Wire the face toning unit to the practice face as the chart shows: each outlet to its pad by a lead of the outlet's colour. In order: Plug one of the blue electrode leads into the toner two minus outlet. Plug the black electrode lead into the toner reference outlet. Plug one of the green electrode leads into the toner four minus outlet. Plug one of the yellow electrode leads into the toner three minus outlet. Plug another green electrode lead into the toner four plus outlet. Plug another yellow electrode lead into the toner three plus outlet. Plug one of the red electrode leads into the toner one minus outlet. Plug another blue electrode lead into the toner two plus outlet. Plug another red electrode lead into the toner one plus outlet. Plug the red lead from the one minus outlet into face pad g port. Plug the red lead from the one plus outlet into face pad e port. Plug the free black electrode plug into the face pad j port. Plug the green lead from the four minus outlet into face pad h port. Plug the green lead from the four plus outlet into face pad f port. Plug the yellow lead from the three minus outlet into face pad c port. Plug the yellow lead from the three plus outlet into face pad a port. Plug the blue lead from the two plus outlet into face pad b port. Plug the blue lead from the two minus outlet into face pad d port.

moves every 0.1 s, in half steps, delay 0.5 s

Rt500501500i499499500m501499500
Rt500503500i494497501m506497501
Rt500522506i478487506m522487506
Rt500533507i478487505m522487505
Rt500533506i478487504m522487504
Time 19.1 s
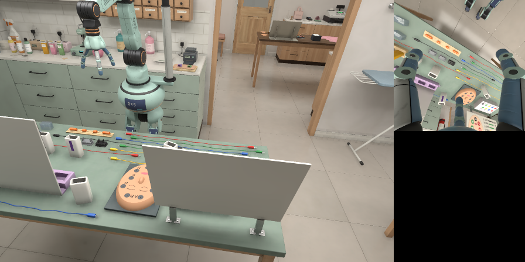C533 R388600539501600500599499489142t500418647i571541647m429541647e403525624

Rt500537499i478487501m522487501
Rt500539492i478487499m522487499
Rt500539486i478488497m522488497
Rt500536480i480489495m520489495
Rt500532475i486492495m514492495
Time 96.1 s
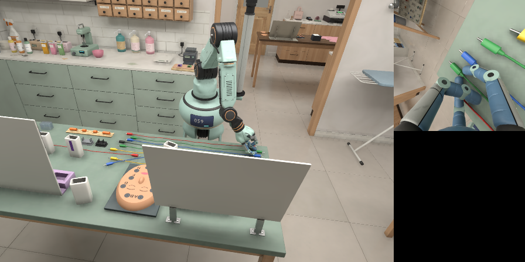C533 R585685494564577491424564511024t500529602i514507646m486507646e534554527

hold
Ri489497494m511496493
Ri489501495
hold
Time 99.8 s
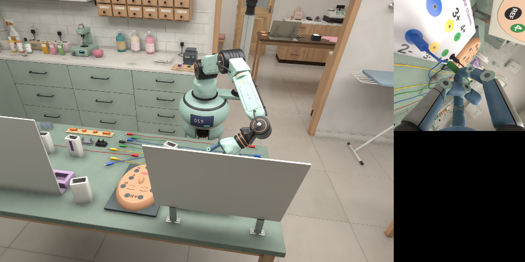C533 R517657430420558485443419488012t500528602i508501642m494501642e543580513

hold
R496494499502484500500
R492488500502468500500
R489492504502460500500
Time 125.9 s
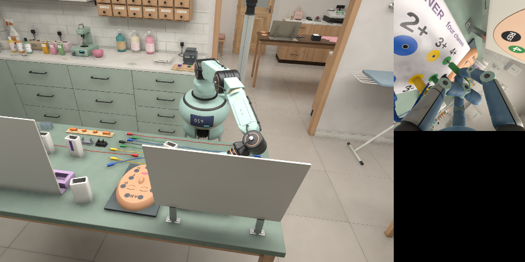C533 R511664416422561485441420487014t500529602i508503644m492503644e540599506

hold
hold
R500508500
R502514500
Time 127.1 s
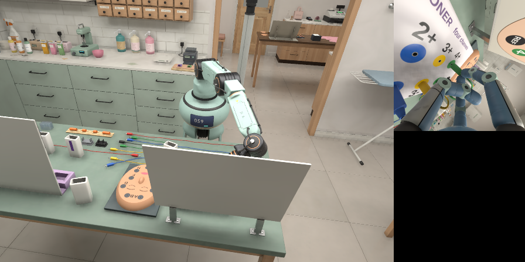C533 R512667416422560485441420488019t500529602i508509645m492509645e541602506

R494490499i491496495m509496495
hold
hold
Rt500500501i508505500m491505501
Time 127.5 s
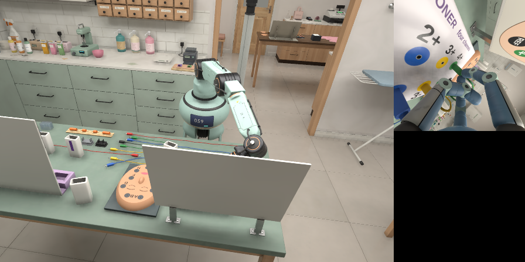C533 R512668417422560484441420488018t500528602i508508645m492508644e541603506

Ri509505499m491505499
Ri509505499m491505499
Ri508505501m491505501
Rt500500499i502502503m497503503
Ri499501504m501501504
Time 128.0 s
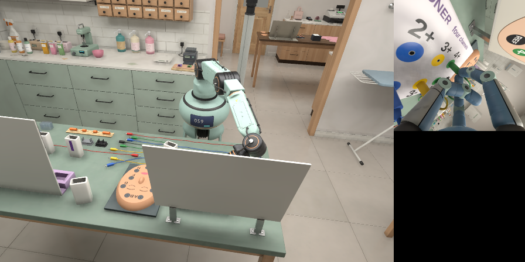C533 R511667416422561485441420487013t500529601i508503644m493503643e540601506

hold
hold
Ri498499500
Rt500500501
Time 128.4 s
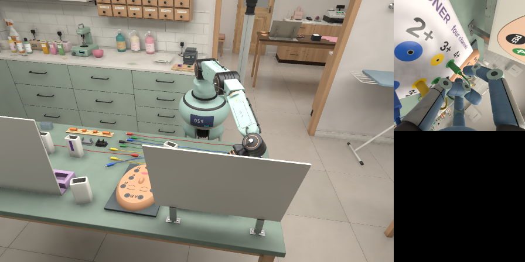C533 R511667416422561485441420487027t500528602i517508643m484508642e540601506

hold
hold
R516484503501500496500
R531464508500502492500
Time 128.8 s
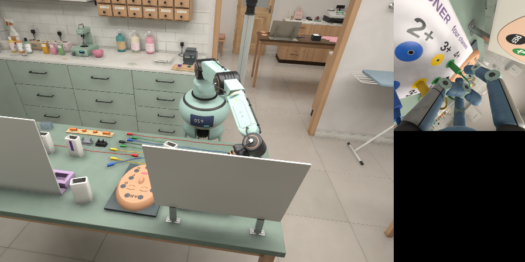C533 R511667416422561485441420487027t500529601i515509646m484509646e540601506

R540444512500504478500
R543432517501508464500
R547426522499510455500
R550428526500510449500
R555432532501510447500
R560442537501510445500
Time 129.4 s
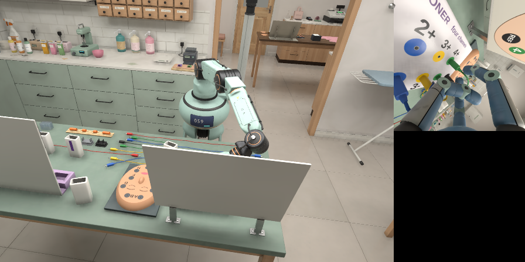C533 R515663417424563485438422488026t500529602i515508646m485509646e541598507

R565466544503510445500
R568488547501510445500
R568514547501510445500
R563536543501510445500
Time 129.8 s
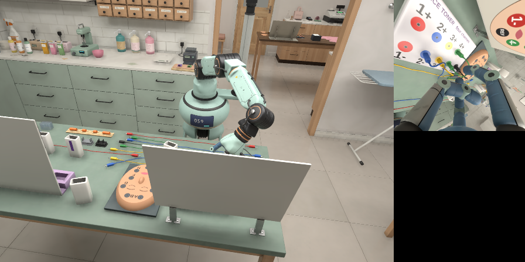C533 R526649421445583489417445492026t500528602i515508646m485509646e539581512

R554556537503510447500
R548570534503510445500
R541578529501510445500
R536584524501510445500
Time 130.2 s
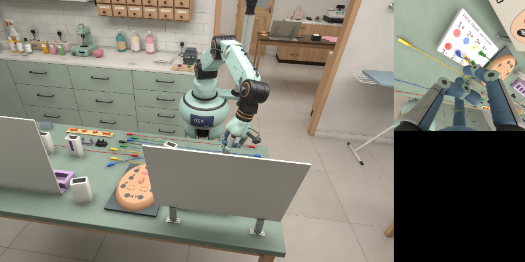C533 R541641430481598491402481499026t500529602i515508646m485509646e534564520

R531590519501510445500
R526588513500510449500
R518576510498510461500
R513558505499506473500
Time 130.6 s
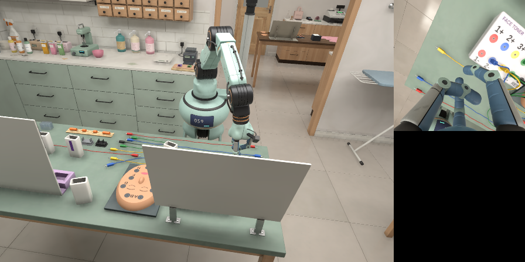C533 R555652439519598492402519506026t500528602i515508646m485509646e529558524

R508540502499502485500
R506526501499502494500
R504514501
R504510503
